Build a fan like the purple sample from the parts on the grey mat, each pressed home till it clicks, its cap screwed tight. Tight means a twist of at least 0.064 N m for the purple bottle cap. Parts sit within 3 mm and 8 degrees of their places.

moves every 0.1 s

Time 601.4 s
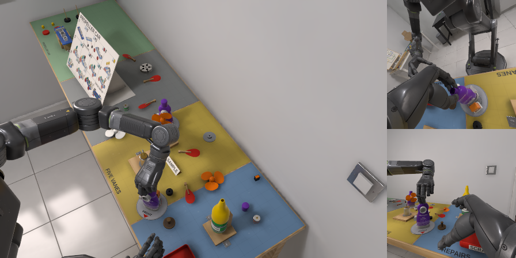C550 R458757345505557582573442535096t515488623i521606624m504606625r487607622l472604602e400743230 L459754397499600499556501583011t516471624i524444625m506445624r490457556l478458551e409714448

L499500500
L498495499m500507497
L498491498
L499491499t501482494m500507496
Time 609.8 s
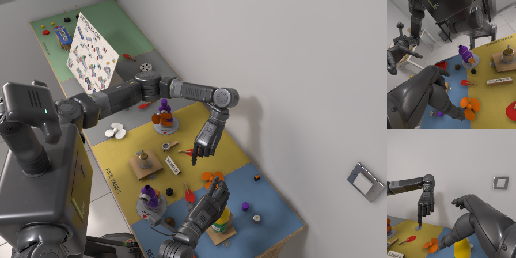C550 R507722374505557582574443535096t515488623i521606624m504606625r487607622l472604602e458733257 L508742426499600500556501583072t515512623i515394623m506456574r490460566l479461560e459708477

L508504496500494498500t500493501i499509502
L514508494500490498500t500491501i499510501
L519510493500488497500t500491501i500510501
L521511493501486496500t500489500
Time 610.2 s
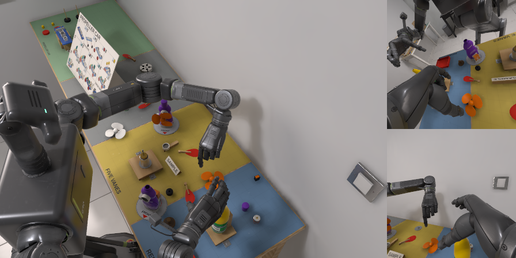C550 R507722374505557582574443535096t515488623i521606624m504606625r487607622l472604602e458733257 L513745424501600500547500588057t515503624i515406625m506456574r490460566l479461560e460710476

L522511494501486496500t500493500i500507500
L522511494501486496500t500491500i500511500
L522511495500486495500t500488500i500512500
L522512496500486495500t500489500i500512500
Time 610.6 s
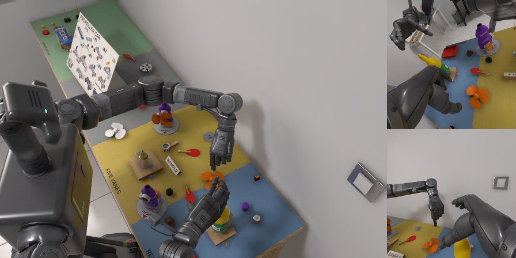C550 R507722374505557582574443535096t515488623i521606624m504606625r487607622l472604602e458733257 L522749422506600501530497595039t515491625i515417625m506456574r490460566l479461560e461711474

L524514497500485495500t500490500i500512500
L531518497501482493500t500491500i500505500
L538522498501478491500t500492500i500505500
L544527500501475489500t500500499i500504499e503509492
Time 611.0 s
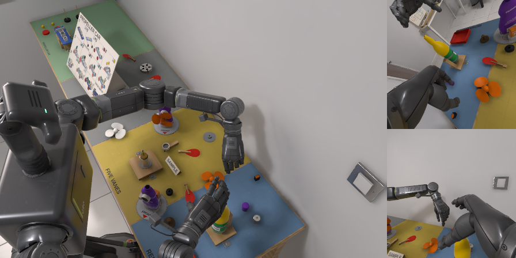C550 R507722374505557582574443535096t515488623i521606624m504606625r487607622l472604602e458733257 L532755421512599504511495599023t515480625i515427626m506456574r490460566l479461560e462714471

L546528503500474488500t501494499i501512498m500500498r500499498l500500498e503510491
L547528506500475486500t500501500i500501500m501500500r500499500l500500499e503512490
L545528509500476485500t501493499i501504499m500500499r500500499e502514490
L537524509500480486500t500500501i499497501m500500501r500500501l500500501
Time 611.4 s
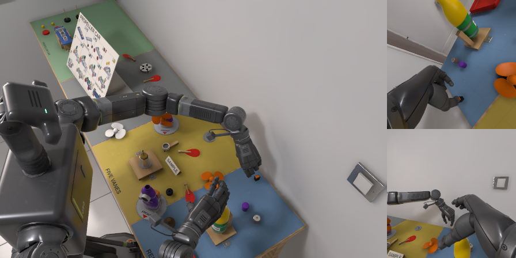C550 R507722374505557582574443535096t515488623i521606624m504606625r487607622l472604602e458733257 L553767423526596511473497596016t515476624i516433625m507457573r490460565l479461559e464718467

L528516509500485489500t500496500i500504500
L515508506500492493500t501490498i501510498m500500498r500500498l500500498
L506502502t500501500i500498500m500500501r500500501l500500501
Li499494501l500500501
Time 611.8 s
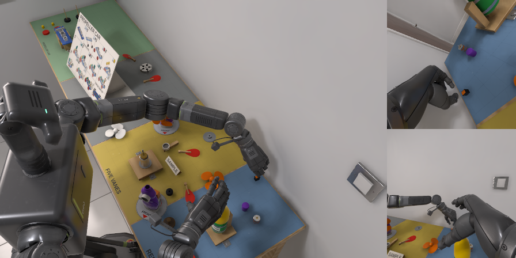C550 R507722374505557582574443535096t515488623i521606624m504606625r487607622l472604602e458733257 L561772426534593515460500592006t516469623i516438624m506457573r490460564l479461558e464721465

L499499500
hold
hold
hold
L500505500500499500500
